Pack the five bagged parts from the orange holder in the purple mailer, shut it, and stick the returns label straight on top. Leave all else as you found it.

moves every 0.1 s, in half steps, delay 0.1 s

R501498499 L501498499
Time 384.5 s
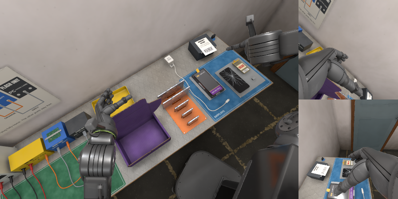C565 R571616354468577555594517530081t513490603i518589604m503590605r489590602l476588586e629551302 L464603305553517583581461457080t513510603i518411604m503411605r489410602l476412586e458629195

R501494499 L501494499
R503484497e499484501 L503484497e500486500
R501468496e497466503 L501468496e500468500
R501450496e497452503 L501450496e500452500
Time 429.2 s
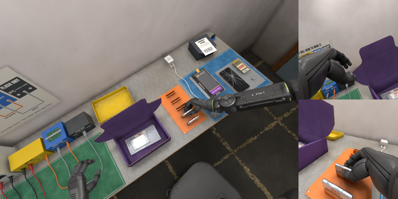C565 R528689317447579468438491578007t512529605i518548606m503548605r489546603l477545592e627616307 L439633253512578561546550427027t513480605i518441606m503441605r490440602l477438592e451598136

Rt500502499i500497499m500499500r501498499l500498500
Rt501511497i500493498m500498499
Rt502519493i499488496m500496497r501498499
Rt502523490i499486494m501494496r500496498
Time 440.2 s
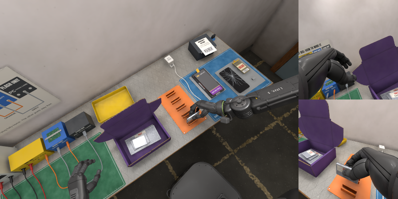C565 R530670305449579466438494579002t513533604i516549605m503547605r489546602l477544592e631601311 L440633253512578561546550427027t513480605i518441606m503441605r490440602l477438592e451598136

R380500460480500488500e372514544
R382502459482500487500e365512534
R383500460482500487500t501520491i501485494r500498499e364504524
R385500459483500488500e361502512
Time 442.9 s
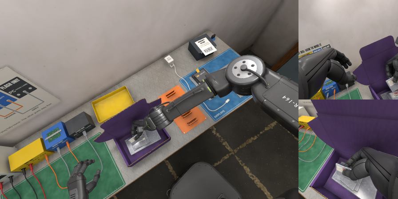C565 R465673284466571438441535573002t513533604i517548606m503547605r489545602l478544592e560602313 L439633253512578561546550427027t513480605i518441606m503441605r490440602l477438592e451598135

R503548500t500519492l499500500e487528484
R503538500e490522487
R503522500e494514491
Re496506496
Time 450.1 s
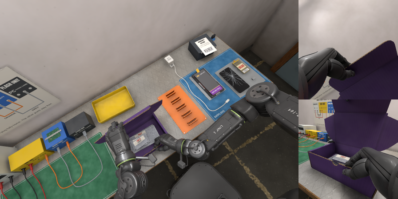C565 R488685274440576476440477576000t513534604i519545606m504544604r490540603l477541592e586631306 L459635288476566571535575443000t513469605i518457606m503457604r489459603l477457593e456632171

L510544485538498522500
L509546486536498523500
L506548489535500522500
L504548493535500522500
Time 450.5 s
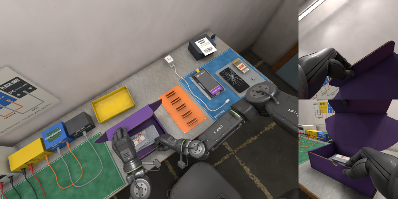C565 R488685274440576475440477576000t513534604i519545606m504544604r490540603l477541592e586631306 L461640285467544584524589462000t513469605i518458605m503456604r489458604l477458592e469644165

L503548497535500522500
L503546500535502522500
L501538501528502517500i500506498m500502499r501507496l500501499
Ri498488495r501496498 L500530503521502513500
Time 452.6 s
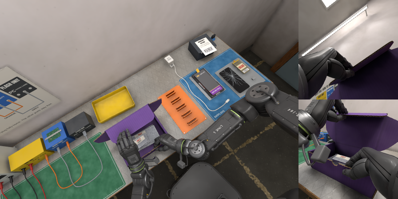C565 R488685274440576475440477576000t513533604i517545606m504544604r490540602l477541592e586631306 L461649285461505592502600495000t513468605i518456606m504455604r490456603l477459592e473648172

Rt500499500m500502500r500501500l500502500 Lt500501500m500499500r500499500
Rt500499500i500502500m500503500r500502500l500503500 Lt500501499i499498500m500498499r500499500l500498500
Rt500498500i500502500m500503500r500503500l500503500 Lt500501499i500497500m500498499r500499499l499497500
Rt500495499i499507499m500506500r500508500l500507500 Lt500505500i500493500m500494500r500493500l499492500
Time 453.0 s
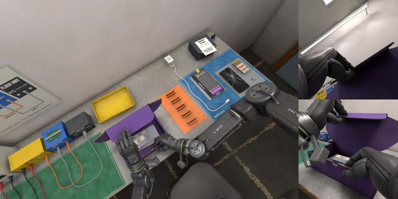C565 R488685274440576475440477576003t513531605i517546606m504545605r490541603l477542592e586631306 L461650285462508592504600493004t512471605i518455606m503453604r490453604l477457592e473648172

Rt500489499i500512499m500511500r500514500l500514500 Lt500510500i500484498m500489501r500488499l500485500
Rt500490500m500511501r500515500 Li499486496m500489501r500489498
Rl500511500 Li499485495m500490501r501491498
Rl500506500 Li500495499m500494500r500494498l500495499
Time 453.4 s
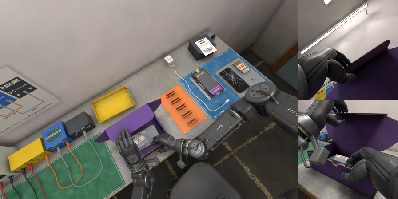C565 R488685274440576475440477576022t513522604i517557605m504556605r490554603l477555592e586631306 L461651285462508592505600493024t512479605i517442605m503442605r490442603l477444592e473648172

Rl500504500 Li501502502l500497499
L503498497499500499500i501506502m500499500r500502501l500498499
R503492500499500501500 L510496487493500496500i500505501r500504501
R506484500 L514492472486500491500m500502500r500504501
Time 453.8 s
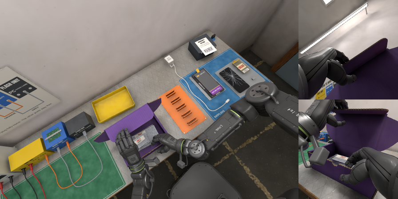C565 R488685274440576475440477576027t513519605i517559605m504559605r490559603l477561592e586631306 L461651285462508592505600493032t513481604i518437605m503436605r490436601l477438591e473648172

R508472503496502501500 L516486451479500487500i500504500m500504500r500503500l500501501
R513464507494504503500 L509480435476500484500i500504500m500504500r500503500
R522458517493506504500 L491478422475502480500m500503500
R531458529491506506500e541472522 L474482422475504474500
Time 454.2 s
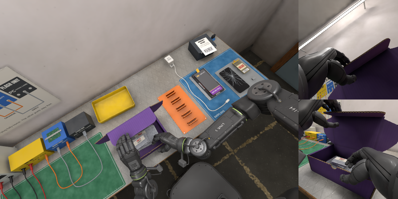C565 R489681275439575474441478578027t513519605i517559605m504559605r490559603l477561592e588629308 L463649278463522590512598482028t512481604i518440605m503439605r490440602l477438592e474646161

R539462540489506506500e552466522 L460488436478508469500r499500500
R546466547489506506500e559464521 L452496454481510466500
R547468551489508506500e566466516 L448502467485512464500i500499500r500499500
R549468553489508506500e566464514 L445504472486512463500i500498500
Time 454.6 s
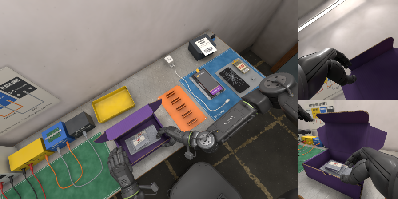C565 R495674281435571472445481581027t513519605i517559605m504559605r490559603l477561592e597624311 L457648266473541587528590467027t513481604i518443605m503441605r489441602l477439592e469638146

R549468553489508506500e565462509 L444506474485510462500
R549468553490508507500e566460508 L444506474485510462500
R546468553490508507500 L445506472486510460500
R540468556489508506500 L444506474486510460500
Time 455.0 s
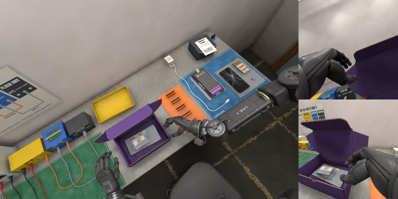C565 R504668291432567471449485585027t513519605i517559605m504559605r490559603l477561592e609617313 L447649261490553584545578456027t513481604i518441605m503441605r490440602l477439592e463628141

R530466560489508506500 L444506477485510462500
R520466564489508506500 L445506481485510462500
R505468568487508507500 L449506491485510462500
R494470568487508507500 L450506501485512462500
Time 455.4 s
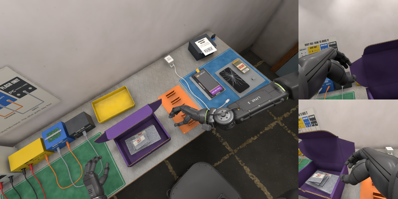C565 R509662301428563470454490588027t513519605i517559605m504559605r490559603l477561592e618610314 L438651257510561579559561446027t513481604i518441605m503441605r490440602l477439592e459621139

R481470566489508506500 L455504514486512463500
R475472566489508506500e484480513 L457502522486512463500e456460546
R471472565490508507500 L461500532485510462500
R470474560490506507500 L463498539485510462500
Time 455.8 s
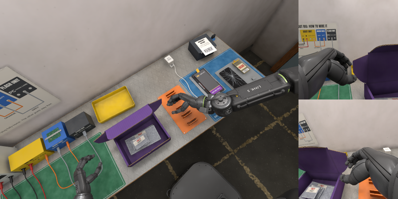C565 R507657313424558469459495591027t513519605i517559605m504559605r490559603l477561592e619607315 L430652259531562572567540437027t513481604i518441605m503441605r490440602l477439592e453616144

R466478545493506504500 L464498546485510462500e457462579
R463486528494506503500e467508507 L467500549485510462500e462466584
R463496508496504501500e467516504 L472500555483510463500e469472592
R466502491 L484502558486510466500e476478596
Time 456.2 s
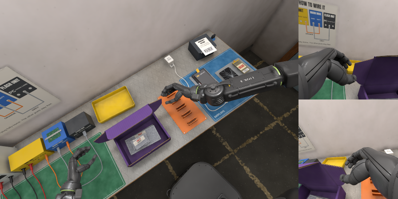C565 R500653322422553469462499592027t513519605i517559605m504559605r490559603l477561592e614606317 L424653267551558564569517430027t513481604i518441605m503441605r490440602l477439592e445609157

R469506483 L508504554489506477500e485484576
R472506480 L532506544494504489500e491486551
R479506481 L542508532e495490530
R485504484 L539508523e497492520
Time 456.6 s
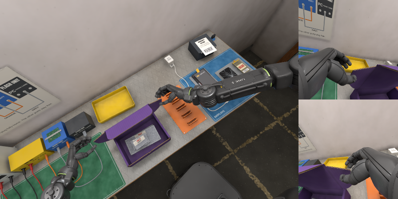C565 R494654321421553468463500593027t513519605i517559605m504559605r490559603l477561592e608609317 L424653277563553557567501426027t513481604i518441605m503441605r490440602l477439592e442606171

R490500490 L527504513
L514502506
L504500501
hold
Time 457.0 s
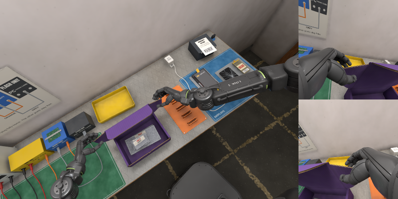C565 R491654319421553468463500593027t513519605i517559605m504559605r490559603l477561592e606610317 L429655280563553557567500426027t513481604i518441605m503441605r490440602l477439592e442605173

hold
Rt500504500i500498500m500497500r500496500l500497500 Lt500497500i500502500m500502500r500503500l500502500
Rt500506500i500495500m500495500r500494500l500495500 Lt500495500i500505500m500505500r500505500l500504500
Rm500495500r500494500l500495500 Lt500495500r500505500l500505500
Rt499505500i500495500m500495500r500494499l500495500 Lt500495500i500505500m500505500r500505500l500505500
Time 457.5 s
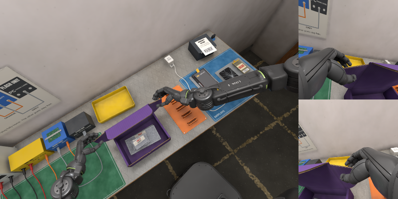C565 R491654319421553469463500593022t513522605i517557605m504556605r490556603l477559592e606610317 L429655280563553557567500426023t513478604i518443605m503443605r490443602l477441592e442605173

Rt499504500i500495500m500495500r500494499l500495500 Lt500496500i500505500m500505500r500505500l500506500
Rt500504500i500495500m500495500r500494500l500494500 Lt500496500i500505500m500505500r500505500l500506500
Rt500505500i500495500m500495500l500494500 Lt500496500i500505500m500505500r500505500l500506500
Rt500505500i500495500m500494500r500495500l500494500 Lt500496500i500505500m500505500r500505500l500506500
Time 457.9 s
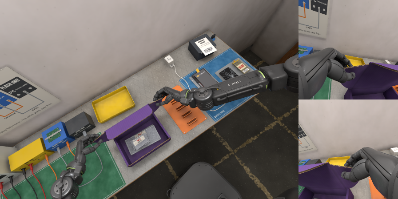C565 R491654319421553469463500593010t512527605i517551605m504550606r490548602l476552592e606610317 L429655280563553557567500426011t513473605i518449605m503449605r490449602l477448592e442605173

Rt500505500i500495500m500494500r500495500l500494500 Lt500495500i500505500m500505500r500505500l500506500
Rt500501500i500494500m500495500r500499500 Lt500495500i500506500m500505500r500505500l500505499
Rt500504498i500499499m500499499r500498499l501499500 Lt500498500m500503500r500501500
Rt501510496i500497498m500499498r500497499l501499500 Lt500494498i500502498m500501499r500502499l500503500
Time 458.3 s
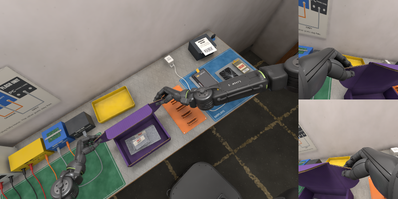C565 R491654319421553469463500593002t513530605i517545606m504544606r489545603l476546592e606610317 L429655280563553557567501426002t513469605i518455606m503455606r489454603l477455592e442605173

Rt502516494i500496497m500498498l501498499 Lt501488495i499504497m500501498r500503499
Rt502516494i500495497m500496498 Lt502485494i499505497m500502498
R503500497500502500500r501496498 L503498497500498500500i499506497m500503498r501503499
R506500492499508501500t501514495l500499500 L506498492501492499500t501487495i500508497m500505498r501504498l500501500
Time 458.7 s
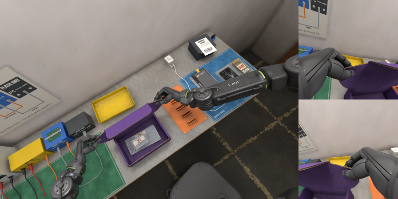C565 R491654319421553468463500593000t513532604i518543604m503544605r489544603l476545592e606610317 L429655280563553557567501426000t513467604i517456605m503455605r489454603l477458592e442605173

R509502486500516503500 L511500486501484499500
R512502478499526504500r500498499 L517500480503474497500
R512502472499534504500e497552477 L523500478504466496500i499507497r500503499
R510504470497540506500 L526502481504460496500
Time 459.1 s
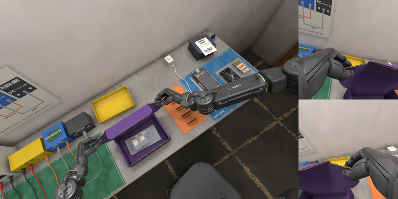C565 R492654317418552475470499595000t513532604i518543604m503544605r489544602l476545592e606613316 L430655278558552563573501432000t513467604i518457605m503455605r489455602l477459592e442605169

R506504469499542507500e479568467 L528502483504458496500e513524465
R503502469499542507500e471572461 L531502486504458496500e519542468
R498502466499542507500e462578453 L534502489504460496500e526556472
R493502465499542507500e454584444 L538502493504460496500i499506498r501504498l502501499e529562481
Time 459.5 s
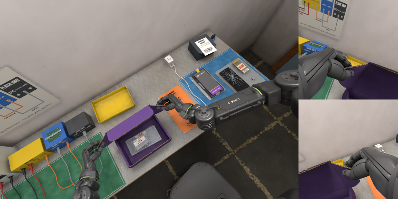C565 R493655313413549496494499600000t513533604i518544604m503544605r489544602l476544592e604623311 L434655275541549577588501452000t512467604i518457605m503455605r489454603l476458592e444607161

R489502463500542508500e447586434 L542502498507460496500e531568492
R481500460501542510500t501512496i499492498l501499500e442600409 L545502503509460497500e537574503
R475500460501540510500e444618365 L547502508511462497500i500509496r501501500l500499500e541578513
R476502467500534508500e451604358 L541502510509468497500e539572520
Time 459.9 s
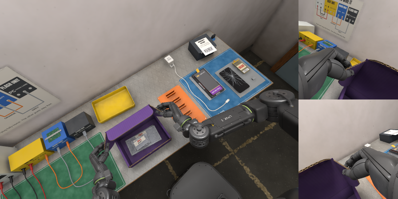C565 R492655308413545518520499598000t513534604i518546605m503544605r489542602l477544592e596638300 L439655274521546586597501475000t513467604i517455606m503456604r489457601l478459591e449618158

R482506476500526506500e460574379 L535502510509476497500i499509496m501502499e535560522
R486504483501514504500t498511496i499490496e471538428 L527500510504486499500t499488496m501504499
hold
Lt498490496m501507497
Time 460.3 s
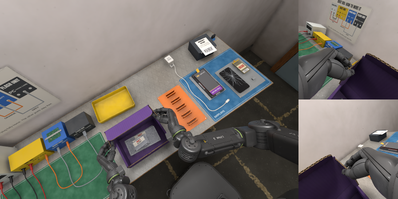C565 R489655305416542534537499593001t515534604i517548606m503547606r489542601l478543592e590653279 L443655275506543590600500493001t515466604i517451606m503453605r490457602l477459591e455628161

hold
hold
R503500503500488500500t497508497i500492497m501495498e518500502 L497496503501514499500t498492497i500509497m500505498
R514496511500478500500t499503499i500497499m500498499e542500503 L483494497501524501500t499497499i500503499m500502499
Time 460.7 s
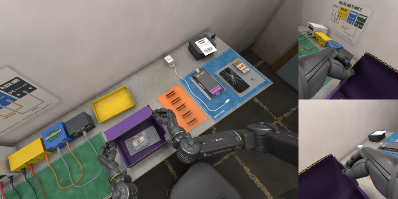C565 R489655304416542535538499592001t515534604i517548606m503547606r489542601l478543592e589653278 L443655275504543590600501495002t515466604i517451606m503452606r490457602l477459591e455629161

R528492523500466497500t500499500i500501500m500501500r500501500l500501500e568494509 L468490490500536503500t500501500i500499500m500499500r500499500
R539486529501460496500t501498500i500502500m500502500r500502500l500502500e585480529 L458486483499542504500i500498500m500498500r500498500l500498500
R543484530504456493500t501498500i500503500m500503500r500502500l500503500 L452484480497544506500t501502500i500497500m500497500r500498500l500497500
R541486530507454493500t500497500i500503500m500503500r500502500l500503500 L454486478494546508500t501503500i500497500m500497500r500498500l500497500
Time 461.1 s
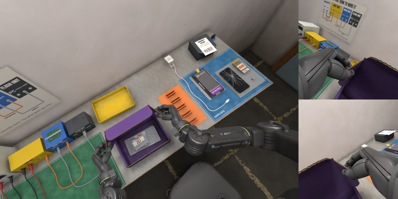C565 R493654307413544521523498597003t514532604i517549606m503548606r489544602l478544592e599652280 L439654274520543588597502477003t514467604i517450606m503452605r490455602l477458591e452622157

R536490529506454492500t500494500i500505500m500506500r500507500l500507500 L456488481494546508500t500506500i500494500m500494500r500493500l499494500
R532492530504454490500t499489500i500509500m500510500r500511500l500511500 L458490483493546510500t499512501i500491500m500490500r500486500l499486501
R525494529504456490500t499485500i500513500m500514500r500515500l499515501 L461492488493544510500t498516501i500487500m500486500r500482500l499481501
R517496528507456490500t499486500i501512500m500513500r500516500l499513501 L465494495493544510500t499514500i501489499m500488500l500485501
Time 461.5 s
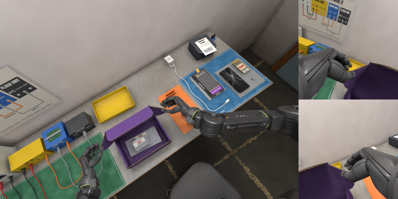C565 R499652312412548498495494600016t514526604i517555606m503554605r489551602l478551592e613642292 L432653271541547578587505451016t514474604i517444606m503445605r490448602l476450592e446611155

R507500530507456490500t499491500l500511500 L470498504494544511500t499509500r500492500l500489500
R495502530507456490500l500507499 L476500512493544513500l501493499
R484504524509456489500 L486504522494544514500l501496499
R476504518510458490500 L495504530494542514500
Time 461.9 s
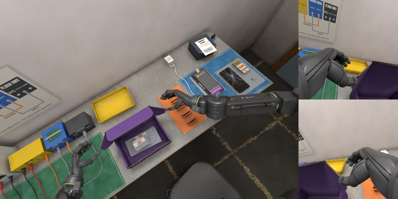C565 R500652316419554477467492594042t513513604i518567606m503567606r489566602l477567592e619629302 L426653271557553563570508429041t513487605i518433605m503434605r490434602l476433592e442601163

R466500505509464492500l500501500 L515504533494538511500
R456498490507470493500e449452545 L534500534494532511500
R452498477506474492500e442460537 L545498534496526510500
R449498471506476492500 L550496535496524510500
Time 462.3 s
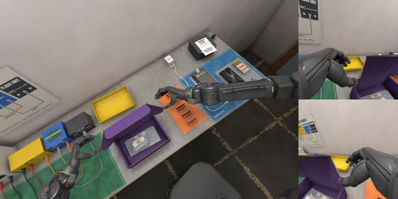C565 R495653317429559462446489584043t513512604i518567606m503567605r489567602l477569592e613620311 L428654276566560546550510414043t512488605i518433605m503433605r490434602l477431592e441600175

R448496470506476492500 L552496533496524507500
R452498468507478493500 L552498530497522508500
R474502461516482499500 L549502510507518513500
R498506455525486509500 L547506488517514517500
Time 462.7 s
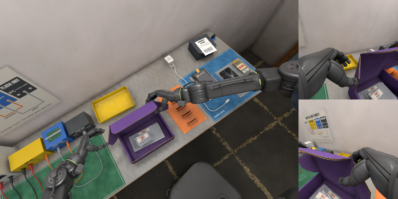C565 R485653312438564454434489574043t513512604i518567606m503567605r489567602l477569592e602614316 L437654282569564534536510407042t512488605i518433605m503433605r490434602l477431592e441598183

R518510446532490516500 L543510464528510520500
R528516445537494520500 L540514452534508523500
R530522448538496522500i500499500 L535520450536504523500t501499500r499499500
R529526452538498525500 L530526454538502525500t501499499
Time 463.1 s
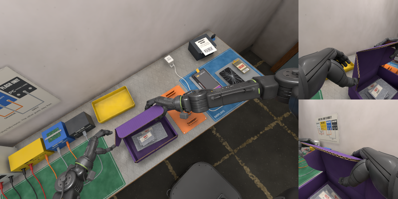C565 R486655304437567461430472566043t513512604i518568606m503567605r489567602l477569592e605622311 L444656278563567538527527408042t512488605i518433605m503433605r490434602l477431592e441603175

R526532458538500525500i500498500 L526532458539500523500
R525538459538502525500i500497499 L525536459539500523500
R523544464538502525500 L522540462539500523500t501501500
R520548463538500525500i500495499 L520542463539500523500
